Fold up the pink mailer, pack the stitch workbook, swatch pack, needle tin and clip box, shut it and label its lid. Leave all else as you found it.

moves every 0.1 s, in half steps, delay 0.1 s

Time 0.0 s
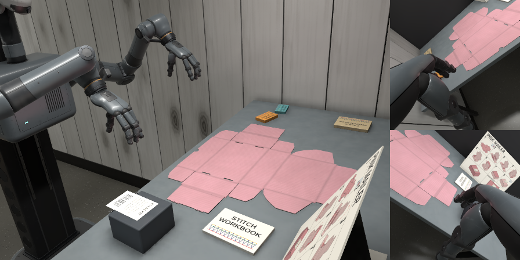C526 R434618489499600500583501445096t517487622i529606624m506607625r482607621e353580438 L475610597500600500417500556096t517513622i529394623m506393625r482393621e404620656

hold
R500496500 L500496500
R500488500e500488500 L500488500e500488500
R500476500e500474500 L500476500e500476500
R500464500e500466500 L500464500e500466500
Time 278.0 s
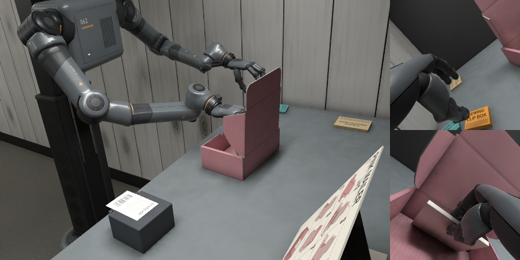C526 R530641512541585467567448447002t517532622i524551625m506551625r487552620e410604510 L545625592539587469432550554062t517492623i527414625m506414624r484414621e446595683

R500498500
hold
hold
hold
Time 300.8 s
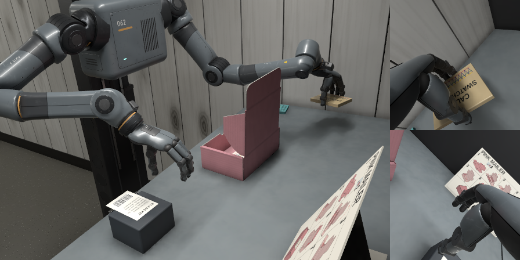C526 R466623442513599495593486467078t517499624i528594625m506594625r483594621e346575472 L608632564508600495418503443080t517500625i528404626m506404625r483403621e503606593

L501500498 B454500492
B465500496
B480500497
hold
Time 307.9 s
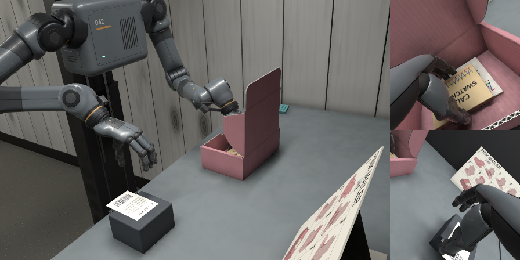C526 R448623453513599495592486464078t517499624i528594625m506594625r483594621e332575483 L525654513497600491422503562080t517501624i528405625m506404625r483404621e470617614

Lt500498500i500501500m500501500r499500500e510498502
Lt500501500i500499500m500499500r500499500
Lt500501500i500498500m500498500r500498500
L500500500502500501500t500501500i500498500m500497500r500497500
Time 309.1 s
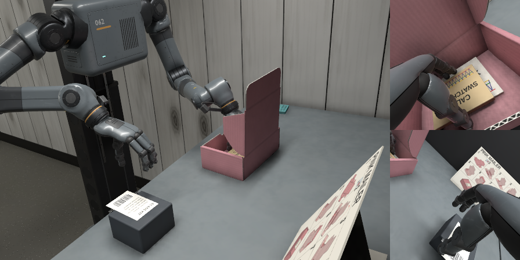C526 R448623453513599495592486464078t517499624i528594625m506594625r483594621e332575483 L525654513497600492422503562093t516508623i529399625m506397625r482397621e472617614

L500498500
L500494500
L500488500
L499474502500500497500
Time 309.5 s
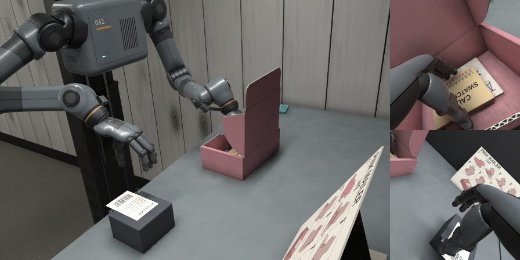C526 R448623453513599495592486464078t517499624i528594625m506594625r483594621e332575483 L525652513497600492422503562094t516509623i529399625m506397625r482397621e472617614

L499456502498500496500e507498505
L496440502496500495500e508496506
L496428502495500494500
L490422508495500494500
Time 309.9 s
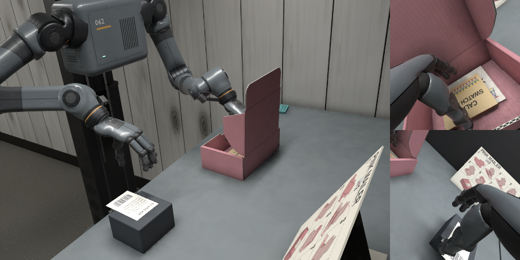C526 R448623453513599495592486464078t517499624i528594625m506594625r483594621e332575483 L524642513500599490422507562094t516509623i529399625m506397625r482397621e473617615

L477424518495500494500
L465436529496500495500
L451452539
L447468541
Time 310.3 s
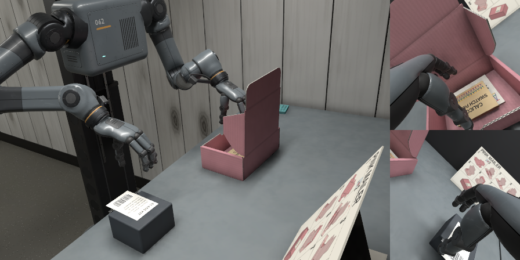C526 R448623453513599495592486464078t517499624i528594625m506594625r483594621e332575483 L517626519505599486422513562094t516509623i529399625m506397625r482397621e469618620

L455482532500500500500
L473492520
L489498509
hold
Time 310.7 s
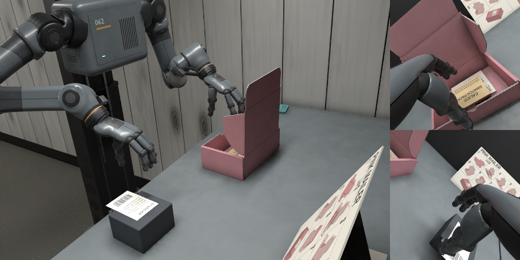C526 R448623453513599495592486464078t517499624i528594625m506594625r483594621e332575483 L511623524505599485422513561094t516509623i529399625m506397625r482397621e466618624

hold
L508502510i500499500r500503500
L516504526502498501500t501495502i500501500m500501500
L529510550502496501500t500498501m500502500r500502500
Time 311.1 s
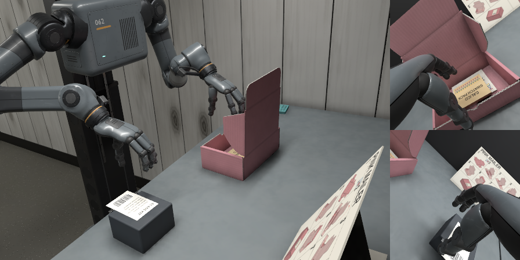C526 R448623452513599495592486464078t517499624i528594625m506594625r483594621e332575483 L513624527505599486422512561093t516508623i529399625m506397625r483399621e465618626

L542514569502494501500t500495501e496492554
L550514579502494501500t500490502i500505501m500503500
L553514581500494503500t500499500i500502500m500504500r500503500
L556516581500494503500t500499499i500503499m500505500r500505500
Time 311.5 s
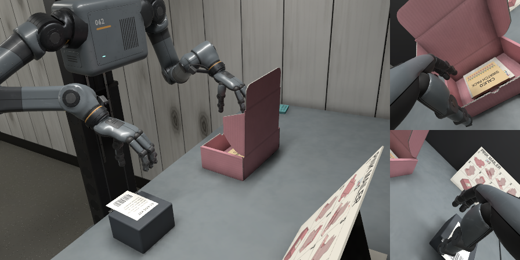C526 R448623453513599495592486464078t517499624i528594625m506594625r483594621e332575483 L523627543504599487419511558081t517500625i528403626m506401625r483400621e464616638

L555516578502494501500m500505500
L561514577502492501500t500499499i500502499m500504500r500504500
L564514576502492501500t500501500i500501500m500501500r500503500
L565514575503494502500t500493501i500505501m500503500
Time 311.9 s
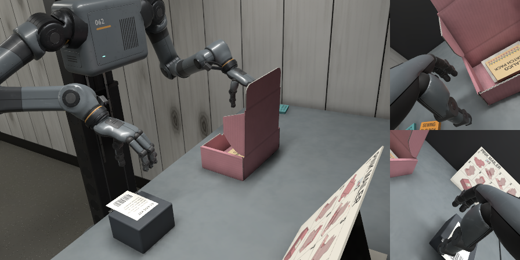C526 R448623453513599495592486464078t517499624i528594625m506594625r483594621e332575483 L536630560503599488416509554079t517501624i528405625m506406625r483405621e463613647

L565514575503494502500t500498500i500502500m500501500
L564514572502494501500t500491501i500505501m500503500
L564514572502492501500t500486500i499508500m500504500
L565514575502492501500t500503499i500498500m500499500
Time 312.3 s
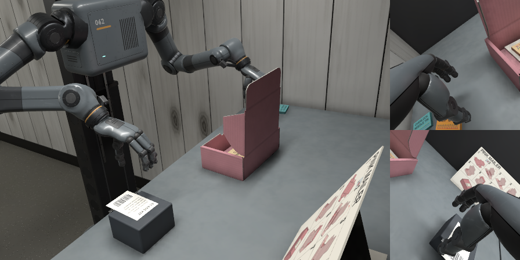C526 R448623453513599495592486464078t517499624i528594625m506594625r483594621e332575483 L550634576502599490414506550067t517493625i527411625m506408625r483406621e465609653

L563514574500494503500m500498500
L563514574500494503500
L563514574502494501500
L563514574502492501500
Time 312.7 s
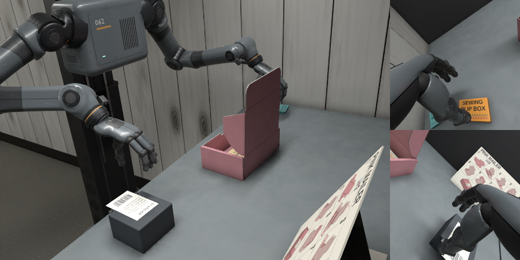C526 R448623453513599495592486464078t517499624i528594625m506594625r483594621e332575483 L564637592500600490411504546076t517499623i528407625m506407625r483406621e469606656

L561516573502492501500
L556520564502494501500
L546530552502496501500
L529544532
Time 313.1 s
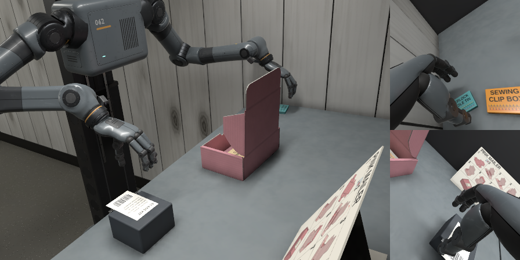C526 R448623453513599495592486464078t517499624i528594625m506594625r483594621e332575483 L576642606498600491409502542077t517500623i528407625m506407625r483406621e474603657

L513550516501498498500
L502542504
L500530500
L500516500
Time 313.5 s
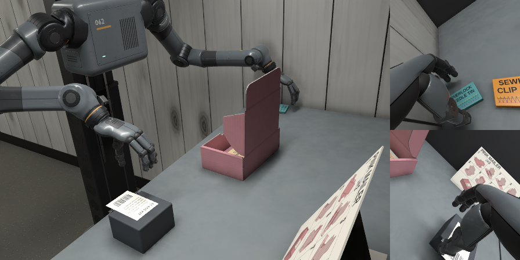C526 R448623453513599495592486464078t517499624i528594625m506594625r483594621e332575483 L578651608499600492409503542077t517500623i528407625m506407625r483406621e474604656

hold
hold
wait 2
L498502499
L497508498
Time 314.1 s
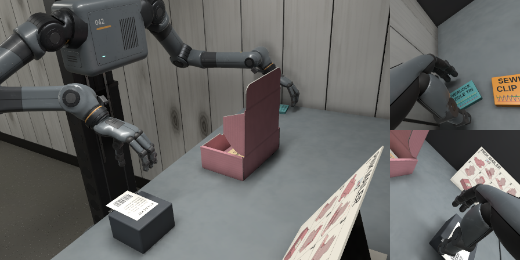C526 R448623453513599495592486464078t517499624i528594625m506594625r483594621e332575483 L578652608499600492409503542077t517500623i528407625m506407625r483406621e474604656

L496510499500502500500
L496510499
L498510499
L500510500
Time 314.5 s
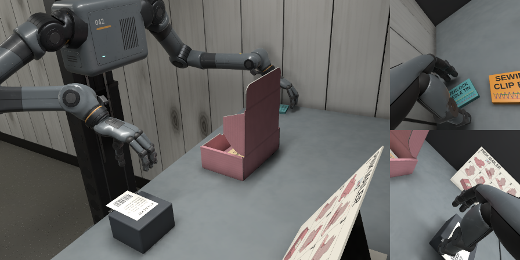C526 R448623453513599495592486464078t517499624i528594625m506594625r483594621e332575483 L578654608499600492409503542077t517500623i528407625m506407625r483406621e473605655

L500510500
L500510500
L500510500
L500510500
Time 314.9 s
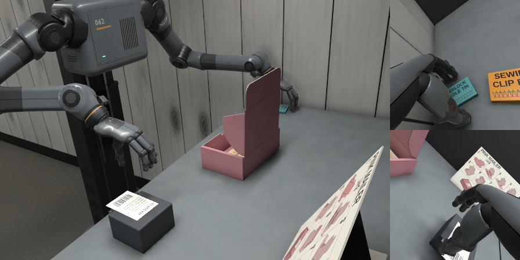C526 R448623453513599495592486464078t517499624i528594625m506594625r483594621e332575483 L578656608499600492409503542077t517500623i528407625m506407625r483406621e473605655

L500510500
L500510500
L498512499
L500500500
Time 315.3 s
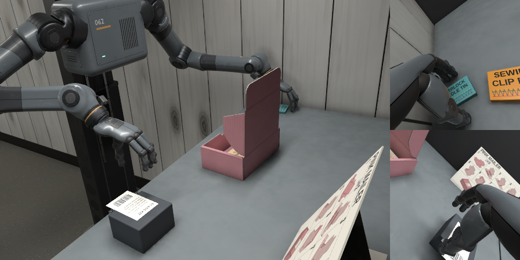C526 R448623453513599495592486464078t517499624i528594625m506594625r483594621e332575483 L578657608500600492409503542077t517500623i528407625m506407624r483406621e473605654

hold
hold
hold
hold
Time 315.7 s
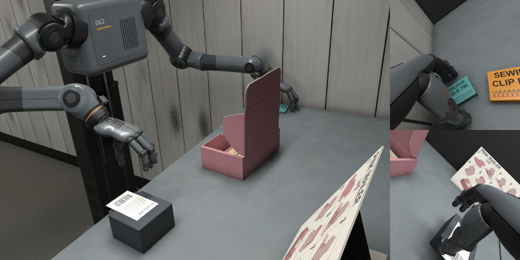C526 R449623453513599495592486464078t517499624i528594625m506594625r483594621e332575483 L578657608499600492409503542077t517500623i528407625m506407624r483406621e473605654

hold
L500498500
Lt500497500i500501500m500502500r500502500
L500496500t500495501i500500499m500501500
Lt500490501i500503500m500502500r500502500
Lt500499500i500499500m500501500
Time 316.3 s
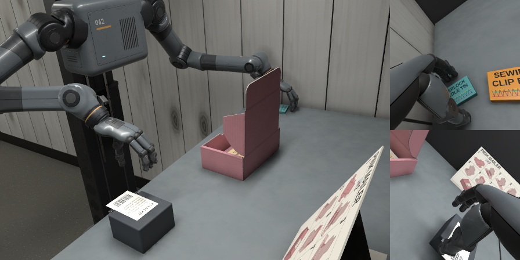C526 R448623453513599495592486464078t517499624i528594625m506594625r483594621e332575483 L578657608499600492409503542073t517497624i528407625m506407625r483408621e473605655

Lt500500499i500503500m500503500r500503500
Lt500501500i500502500m500501500
Lt500493500i500506500m500502500
Lt500499500i500501500m500501500
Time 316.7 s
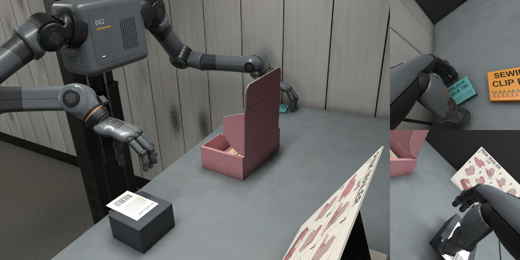C526 R448623453513599495592486464078t517499624i528594625m506594625r483594621e332575483 L578657608499600492409503542069t517495624i528410625m506409625r484411621e473605655

Lt500499500i500502500m500503500r500503500
Lt500499500i500501500m500501500
Lt500494500i500504500m500502500r500505500
Lt500498500i500504500m500504500
Lt500497500i500502500m500502500
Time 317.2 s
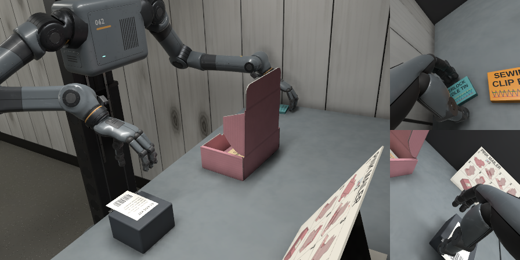C526 R448623453513599495592486464078t517499624i528594625m506594625r483594621e332575483 L578657608499600492409503542060t517489624i527414625m506412625r484415621e473605655

Lt501492500i500505500m500504500
Lt500499500i500504500m500504500r500503500
Lt500498500i500502500m500502500
Lt500494499i500505499m500504499r500505500
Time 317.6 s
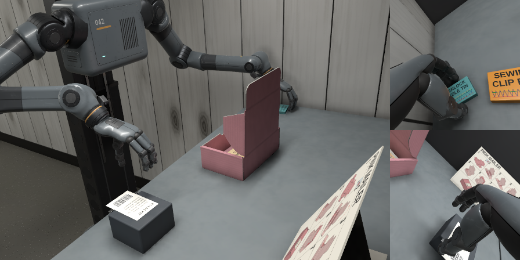C526 R448623453513599495592486464078t517499624i528594625m506594625r483594621e332575483 L578657608499600492409503542051t517485624i527418625m506416625r484417621e473605655

Lt500499500i500503500m500504500r500503500
Lt500497500i500503500m500502500
Lt500503500i500500501m500502500
Lt500499500i500502500m500502500r500503500
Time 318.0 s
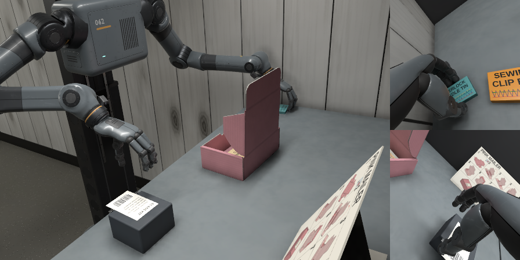C526 R448623453513599495592486464078t517499624i528594625m506594625r483594621e332575483 L578657608499600492409503542046t517484623i526422625m506421624r485421621e473605655

Lt500498500m500501500
Lt500491499i500505499m500502500
Lt501485498i499508499m500504500r500504500
Lt501485497i499509499m500504499r500504500
Lt501485497i499510499m500504499r500503499
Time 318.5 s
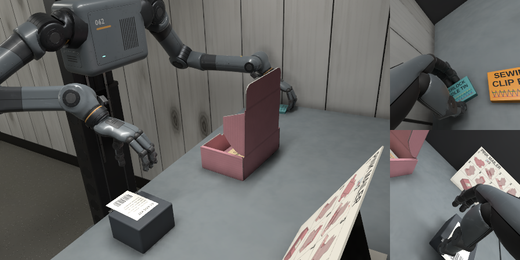C526 R448623453513599495592486464078t517499624i528594625m506594625r483594621e332575483 L578657608499600492409503542041t517480623i526423625m506423624r485423621e473605655

Lt501485497m500504499r500503499
hold
hold
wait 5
L499496502
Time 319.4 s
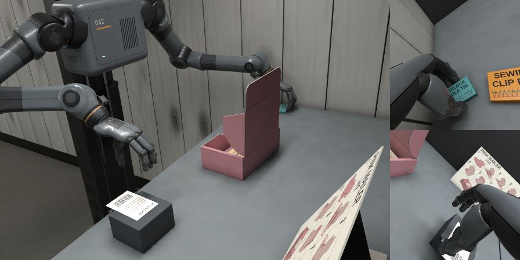C526 R448623453513599495592486464078t517499624i528594625m506594625r483594621e332575483 L578657608499600492409503542040t517480623i526424625m506423624r485424621e473605655

L499490502
L500478500
L500466500
L500452500
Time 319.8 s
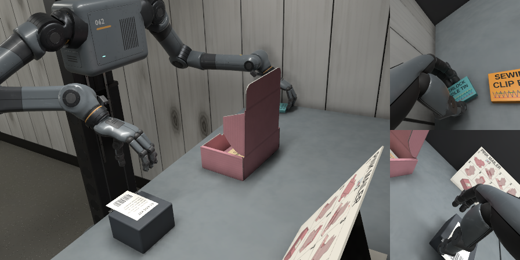C526 R448623453513599495592486464078t517499624i528594625m506594625r483594621e332575483 L578653608499600492409503542040t517480623i526424625m506423624r485424621e473604656

L500440497
L489442488
L476452476500502500500
L461462458498504499500
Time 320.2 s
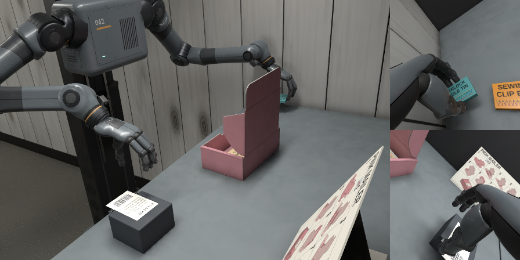C526 R449623453513599495592486464078t517499624i528594625m506594625r483594621e332575483 L577643607499600492409503542040t517480623i526424625m506423624r485424621e474603658

L447474443498506499500
L439484433498508499500
L436486431498508499500
L436488431498506499500
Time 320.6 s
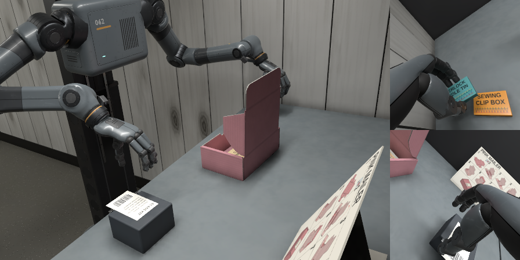C526 R448623453513599495592486464078t517499624i528594625m506594625r483594621e332575483 L564636593501600491412505547040t517480623i526424625m506423624r485424621e468605657

L436486431498506499500
L436486431497506498500
L436486431498508496500
L435486430500508497500
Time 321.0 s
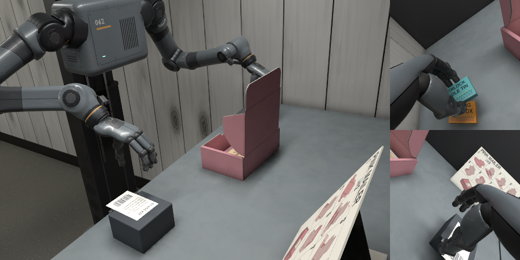C526 R448623453513599495592486464078t517499624i528594625m506594625r483594621e332575483 L550633578502599489414507550040t517480623i526424625m506423624r485424621e463609654

L436486431498506499500
L436488431498506499500
L436488431498508499500
L439486427497508498500
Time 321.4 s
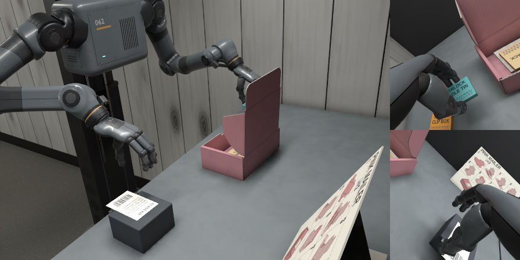C526 R448623453513599495592486464078t517499624i528594625m506594625r483594621e332575483 L536630563504599488417509554040t517480623i526424625m506423624r485424621e461612649

L445488425497506498500
L450490421498506499500
L457492416498508499500
L463492418498508499500
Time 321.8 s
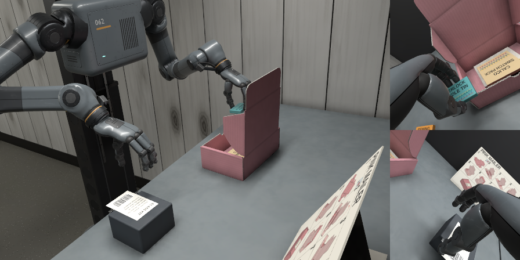C526 R448623453513599495592486464078t517499624i528594625m506594625r483594621e332575483 L524627546505599486420512558040t517480623i526424625m506423624r485424621e462616639

L467494425498506499500
L474494443
L484496464498502499500
L493498485
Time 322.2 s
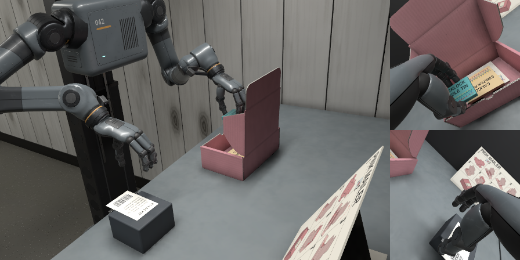C526 R448623452513599495592486464078t517499624i528594625m506594625r483594621e332575483 L518626532505599486422513561040t517480623i526424625m506423624r485424621e465618630

L500500497
L500500500
hold
L500500500
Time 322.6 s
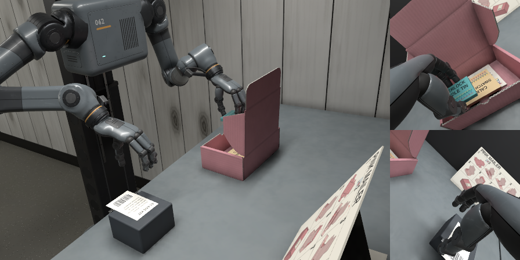C526 R448623453513599495592486464078t517499624i528594625m506594625r483594621e332575483 L517626530505599485422514561040t517480623i526424625m506423624r485424621e465618629

L506504495
L516510487
L532518476500498500500
L542526468500496500500
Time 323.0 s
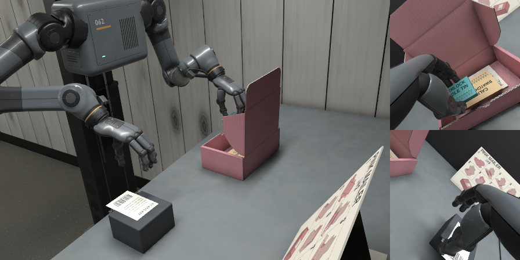C526 R448623453513599495592486464078t517499624i528594625m506594625r483594621e332575483 L520628528505599485422513561040t517480623i526424625m506423624r485424621e466618628

L543532467
L536538469500498503500
L524544480502498504500
L514548490504498505500
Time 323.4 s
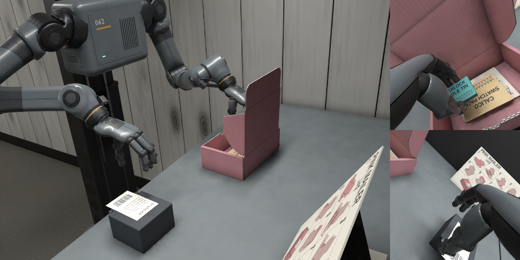C526 R448623452513599495592486464078t517499624i528594625m506594625r483594621e332575483 L528637521504599486421511560040t517480623i526424625m506423624r485424621e471617621

L508548496505498506500
L504542498504500508500
L500532500504500508500
L502518501
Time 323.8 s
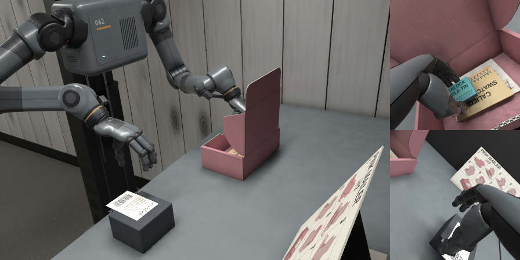C526 R448623453513599495592486464078t517499624i528594625m506594625r483594621e332575483 L529645520499599490420505560040t517480623i526424625m506423624r485424621e471617619

L500508500502500501500
hold
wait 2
L500502500
L500508500
